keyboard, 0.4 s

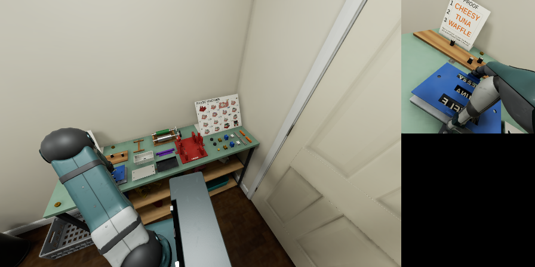R -580 752 451, -24 96 -12, -40 1 92, 96, tips 15 -15 121, 21 111 122, 4 107 125. Base. Head -105 41. Camera 797, 0 66 75, 100 0 0

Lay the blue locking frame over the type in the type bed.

> f8 x2
